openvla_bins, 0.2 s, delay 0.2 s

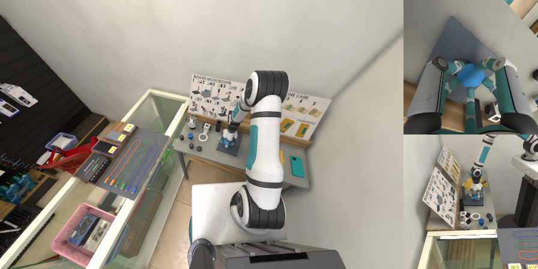R 194 55 1009, -1 57 82, -79 -51 34, 51, tips 0 -33 147, 32 -10 146, 20 27 146, -20 27 146, -32 -10 146. Base. Camera 927, 0 -57 -82

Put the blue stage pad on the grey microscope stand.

130 131 134 128 128 129 59 128 128 128 128 128 128 128 128 128 128 128 128 128 128 128 128 128 128
